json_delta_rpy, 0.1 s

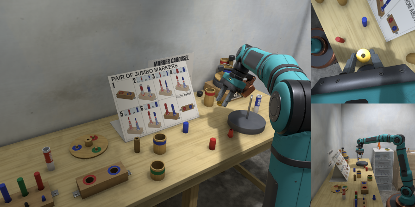R 607 -363 954, 12 41 -90, 96 -27 0, 41. Camera -35 424 1483, 73 -48 -49, -55 -83 0

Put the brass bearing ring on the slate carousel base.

{"arm": {"position": {"x": -5.5, "y": -15.2, "z": 9.9}, "rotation": {"roll": 0.0, "pitch": 0.0, "yaw": -3.5}, "grip": 0.28}}
